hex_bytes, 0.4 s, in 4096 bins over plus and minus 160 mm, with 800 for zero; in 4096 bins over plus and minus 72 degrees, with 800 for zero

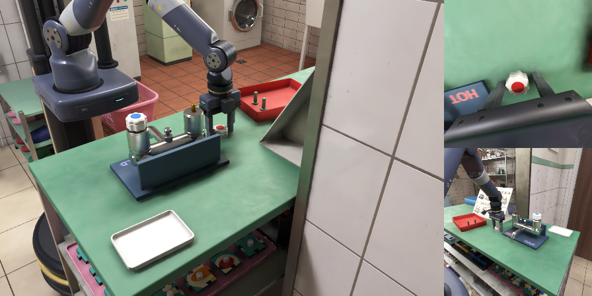R -2 536 939, 0 100 1, 81 -1 58, 62. Base. Camera 552, 0 54 84, 100 -1 0

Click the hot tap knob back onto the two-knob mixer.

7FA800800801801807AD1800800800
